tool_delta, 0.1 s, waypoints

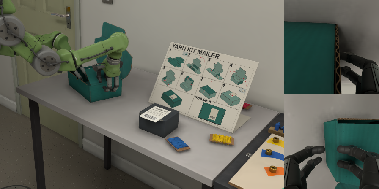R -140 564 1395, -24 90 36, -51 -44 74, 24, tips 18 -21 130, 18 19 130, -18 19 130, -18 -33 146. L -277 628 1608, 42 88 24, -57 5 82, 7, tips 18 13 128, 18 -10 129, -18 -11 130, -18 11 129. Base. Camera 642, 2 40 92, 100 -5 0

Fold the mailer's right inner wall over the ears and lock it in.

R500512506500500500501t500500500i500501501m500501501r500501500 L500500501500499500498t501499500i500502499m500503499r500496498 B500500501
